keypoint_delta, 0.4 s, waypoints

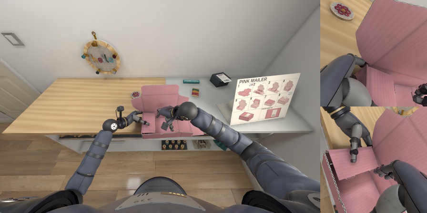R 26 520 320, 0 100 0, -65 0 76, 96, tips 15 -13 123, 21 105 124, 4 107 125, -13 108 121, -28 105 102. L -85 570 382, 91 40 6, 19 -31 -93, 96, tips 15 12 123, 23 -98 126, 6 -106 126, -10 -40 66, -21 -39 59. Base. Head 0 50. Camera 631, 0 77 64, 100 0 0

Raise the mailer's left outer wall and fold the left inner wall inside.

R505502507511506530469494482t500500500i500502499m500500501r500499500l500501500 L500502501497504511501497489t498497501i500502501m499500500r500500501l500500500 B500500500 E501500
